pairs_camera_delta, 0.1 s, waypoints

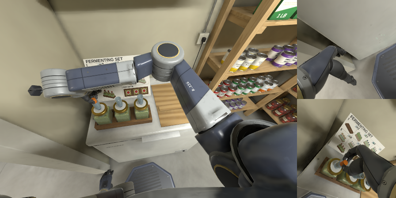R -268 2 506, 0 62 79, -15 -78 61, 13, tips 15 34 124, 24 62 125, 6 61 125, -10 43 56, -22 42 51. L -264 595 755, 0 62 79, 24 76 -60, 96, tips 15 12 123, 21 -106 124, 4 -106 125, -13 -107 122, -28 -104 102. Base. Head -14 52. Camera 1482, 0 -62 -79

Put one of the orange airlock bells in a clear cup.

R: position x=+0 y=+3 z=+4 grip=-13 thumb thumb_x=+1 thumb_y=+9 thumb_z=-2 index index_x=-1 index_y=-5 index_z=-2 middle middle_x=+0 middle_y=-3 middle_z=-1 ring ring_x=+0 ring_y=-1 ring_z=+0 little little_x=+0 little_y=+0 little_z=+0 | L: position x=+1 y=+0 z=+0 rotation rx=-0.2 ry=-0.1 rz=-0.5 | base forward=+0 left=+0 turn_left=+0.0 | head pan=+1.0 tilt=-0.8
